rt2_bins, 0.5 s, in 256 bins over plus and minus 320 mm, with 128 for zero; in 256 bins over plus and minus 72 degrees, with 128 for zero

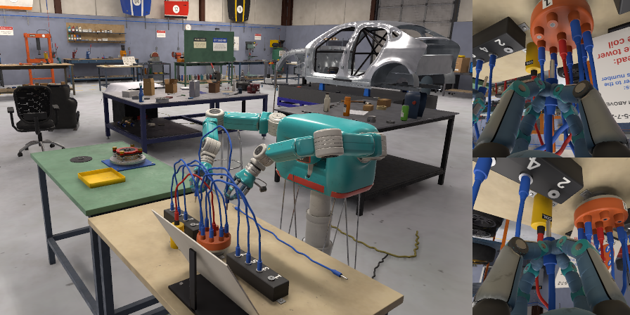R 552 -202 189, 54 35 -77, 3 90 43, 6, tips 0 -5 119, 5 0 120, 0 14 121, -18 0 122. L 523 -12 216, 60 -23 -77, -19 89 -42, 6, tips 0 4 119, 6 0 119, 0 -16 121, -16 0 121. Base. Camera 1401 1173 803, -58 -76 -28, -80 60 2

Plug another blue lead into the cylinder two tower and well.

0 138 137 106 135 126 109 255 128 127 130 130 128 131 128 131 131 126 128 131 137 116 108 122 126 149 254 128 128 128 128 128 128 128 128 129 127 128 129 128 128 128
